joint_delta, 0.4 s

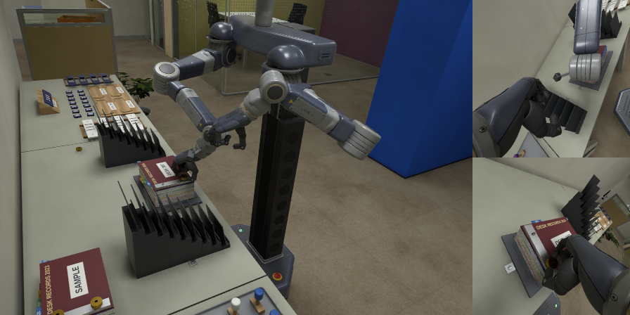R joints -25 79 -111 72 72 -102 160, 361 84 95, 0 0 -100, 53 -85 0, 10, tips 18 29 106, 18 63 108, 7 45 63, -10 43 56, -22 42 51. L joints 105 75 -64 128 103 -83 -13, 313 294 317, 0 -1 -100, -81 59 0, 23, tips 17 -20 106, 17 -73 108, 6 -43 74, -10 -40 66, -21 -39 60. Torso joints 624. Base. Camera 745 1070 795, -45 -74 -49, -87 48 6

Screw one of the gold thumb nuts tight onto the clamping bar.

R503502495511490508486497t500501499i501498499m500500500r500500500l500500500 L500500500501500500500501t499500500i500500500m500500499r500500500l500500500 B500500500
